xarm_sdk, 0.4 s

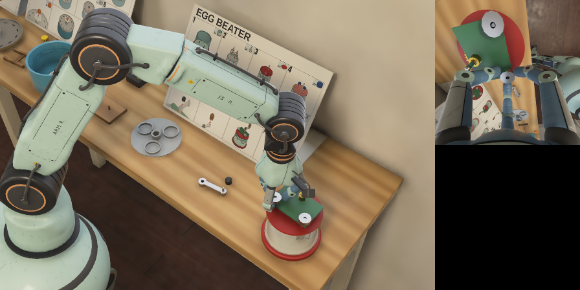R 288 -393 140, 0 0 -100, -70 71 0, 27, tips 0 -22 145, 18 11 145, -18 10 144. Base. Camera -356 -758 1170, 50 41 -76, 63 -78 0
arm.set_servo_cartesian([287.9, -393.3, 140.0, 179.9, 0.0, -135.6])
arm.set_gripper_position(159)
arm.move_thumb(0.0, -22.3, 144.7)
arm.move_index(17.6, 11.4, 144.6)
arm.move_middle(-17.9, 10.2, 144.5)
base.move(0.0, 0.0, 0.0)

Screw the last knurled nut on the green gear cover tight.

arm.set_servo_cartesian([287.9, -391.8, 142.5, 179.9, 0.0, -90.6])
arm.set_gripper_position(156)
arm.move_thumb(0.0, -21.6, 144.4)
arm.move_index(17.1, 11.5, 144.3)
arm.move_middle(-17.0, 9.8, 144.1)
base.move(0.0, 0.1, 0.0)
